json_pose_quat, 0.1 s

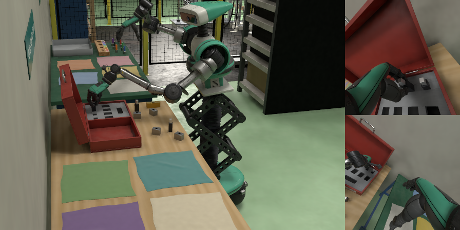R 480 -50 375, 0 0 -100, 100 0 0, 96, tips 15 -12 123, 21 106 124, 4 106 125, -13 107 122, -28 104 102. L 698 201 91, 12 -4 -99, -91 -40 -9, 9, tips 16 -33 124, 25 -61 127, 6 -54 124, -10 -43 56, -22 -42 51. Base. Camera 697 2283 951, -19 -89 -41, -98 19 2
{"right": {"position": [0.480, -0.050, 0.375], "rotation": [0.000, -0.707, -0.707, 0.000], "gripper": 0.096, "thumb": [0.015, -0.012, 0.123], "index": [0.021, 0.106, 0.124], "middle": [0.004, 0.106, 0.125], "ring": [-0.013, 0.107, 0.122], "little": [-0.028, 0.104, 0.102]}, "left": {"position": [0.698, 0.201, 0.091], "rotation": [0.017, -0.833, 0.549, -0.060], "gripper": 0.009, "thumb": [0.016, -0.033, 0.124], "index": [0.025, -0.061, 0.127], "middle": [0.006, -0.054, 0.124], "ring": [-0.010, -0.043, 0.056], "little": [-0.022, -0.042, 0.051]}, "base": [0.000, 0.000, 0.000]}

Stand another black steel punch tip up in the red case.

{"left": {"position": [0.698, 0.201, 0.085], "rotation": [0.017, -0.833, 0.550, -0.061], "gripper": 0.000, "thumb": [0.021, -0.053, 0.117], "index": [0.021, -0.041, 0.119], "middle": [0.006, -0.056, 0.125]}}
